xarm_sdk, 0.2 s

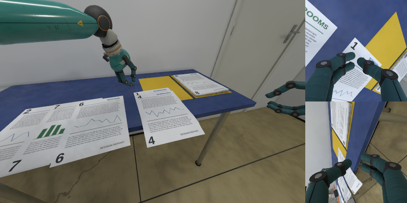R 487 -418 839, 62 56 -55, -39 -38 -84, 17, tips 0 -18 145, 12 17 146, -12 17 146. L 641 97 843, 35 -23 -91, 77 -48 42, 3, tips 0 11 145, 12 -10 147, -12 -10 147. Base. Head 0 35. Camera 196 0 1037, 82 0 -57, 0 -100 0
right.set_servo_cartesian([486.7, -417.6, 839.2, -123.1, -0.9, -47.4])
right.set_gripper_position(116)
right.move_thumb(0.0, -17.6, 145.2)
right.move_index(11.5, 16.7, 146.5)
right.move_middle(-11.5, 16.8, 146.4)
left.set_servo_cartesian([640.7, 96.9, 843.3, 154.9, 0.6, 57.9])
left.set_gripper_position(23)
left.move_thumb(0.0, 10.5, 145.0)
left.move_index(11.5, -9.9, 146.6)
left.move_middle(-11.5, -10.1, 146.6)
base.move(0.0, 0.0, 0.0)
head.move(0.0, 35.0)

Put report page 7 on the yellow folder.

right.set_servo_cartesian([486.7, -417.2, 839.5, -123.1, -1.0, -47.4])
right.set_gripper_position(117)
right.move_thumb(0.0, -17.7, 145.2)
right.move_index(11.5, 16.5, 146.4)
right.move_middle(-11.5, 17.3, 146.4)
left.set_servo_cartesian([640.8, 97.2, 843.2, 154.8, 0.7, 57.9])
left.set_gripper_position(24)
left.move_thumb(0.0, 10.7, 145.1)
left.move_index(11.5, -10.3, 146.4)
left.move_middle(-11.5, -9.7, 146.5)
base.move(-28.0, 33.2, -1.6)
